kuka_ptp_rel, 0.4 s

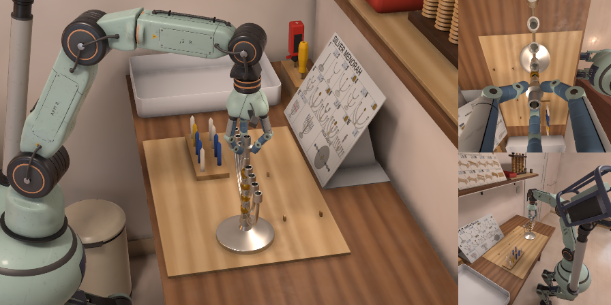R joints 26 8 75 5 86 -170, 431 -192 271, 0 0 -100, -81 59 0, 23, tips 0 -19 146, 17 10 145, -17 10 146. Torso joints 143. Base. Camera 27 -1601 1201, 21 81 -54, 97 -25 0

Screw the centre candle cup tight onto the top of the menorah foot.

PTP_REL {A1 -0.16, A2 0.03, A3 1.56, A4 -0.02, A5 -1.59, A6 0.02}
GRIP(8.7)
